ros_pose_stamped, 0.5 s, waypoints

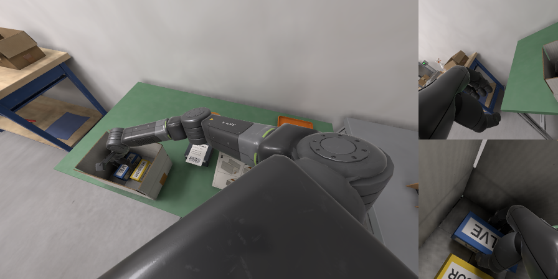R 483 149 40, -21 -7 -97, 73 65 -21, 46, tips 16 19 124, 21 80 125, 4 80 125, -12 79 122, -27 77 110. L 423 419 335, 32 -11 -94, -88 32 -34, 40, tips 15 -20 125, 21 -74 125, 4 -75 125, -12 -74 122, -27 -77 109. Base. Head -34 57. Camera 51 -35 675, 45 -31 -84, -55 -83 0
right_pose: {position: {x: 0.4828, y: 0.1490, z: 0.0405}, orientation: {x: -0.409, y: -0.905, z: 0.076, w: 0.084}}
right_gripper: {position: 0.0460}
right_thumb: {thumb_x: 0.0158, thumb_y: 0.0190, thumb_z: 0.1242}
right_index: {index_x: 0.0208, index_y: 0.0801, index_z: 0.1252}
right_middle: {middle_x: 0.0044, middle_y: 0.0799, middle_z: 0.1250}
right_ring: {ring_x: -0.0122, ring_y: 0.0788, ring_z: 0.1218}
right_little: {little_x: -0.0274, little_y: 0.0770, little_z: 0.1095}
left_pose: {position: {x: 0.4229, y: 0.4189, z: 0.3345}, orientation: {x: -0.565, y: 0.807, z: -0.140, w: 0.100}}
left_gripper: {position: 0.0396}
left_thumb: {thumb_x: 0.0151, thumb_y: -0.0196, thumb_z: 0.1247}
left_index: {index_x: 0.0209, index_y: -0.0738, index_z: 0.1252}
left_middle: {middle_x: 0.0043, middle_y: -0.0747, middle_z: 0.1251}
left_ring: {ring_x: -0.0124, ring_y: -0.0743, ring_z: 0.1215}
left_little: {little_x: -0.0275, little_y: -0.0771, little_z: 0.1094}
base: {forward: 0.0000, left: 0.0000, turn_left: 0.000}
head: {pan: -0.587, tilt: 0.992}

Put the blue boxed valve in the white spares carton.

right_pose: {position: {x: 0.4830, y: 0.1485, z: 0.1037}, orientation: {x: -0.409, y: -0.905, z: 0.076, w: 0.085}}
right_gripper: {position: 0.0530}
right_thumb: {thumb_x: 0.0157, thumb_y: 0.0148, thumb_z: 0.1245}
right_index: {index_x: 0.0208, index_y: 0.0844, index_z: 0.1252}
right_middle: {middle_x: 0.0044, middle_y: 0.0840, middle_z: 0.1252}
right_ring: {ring_x: -0.0122, ring_y: 0.0827, ring_z: 0.1218}
right_little: {little_x: -0.0275, little_y: 0.0801, little_z: 0.1095}
left_pose: {position: {x: 0.4228, y: 0.4186, z: 0.3346}, orientation: {x: -0.565, y: 0.807, z: -0.140, w: 0.101}}
left_thumb: {thumb_x: 0.0152, thumb_y: -0.0197, thumb_z: 0.1247}
left_middle: {middle_x: 0.0033, middle_y: -0.0743, middle_z: 0.1250}
left_ring: {ring_x: -0.0123, ring_y: -0.0736, ring_z: 0.1212}
left_little: {little_x: -0.0275, little_y: -0.0772, little_z: 0.1094}
base: {forward: 0.0002, left: -0.0004, turn_left: 0.001}
head: {pan: -0.575, tilt: 0.990}
